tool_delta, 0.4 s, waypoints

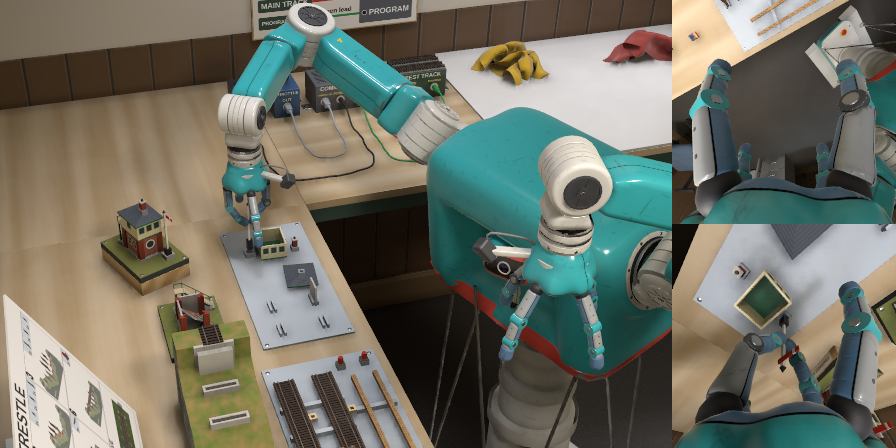R -151 1033 1558, 1 100 0, -95 1 -30, 0, tips 0 -6 123, 75 0 122, 0 6 123, -75 0 122. L 263 786 954, 0 100 0, -60 0 80, 126, tips 0 73 123, 73 0 123, 0 -73 123, -73 0 123. Base. Camera 1919, 0 56 83, 100 -1 0

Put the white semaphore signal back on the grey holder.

R501500506500500500500t500508495i501500500m500487492r500500500 L500500500 B500500500
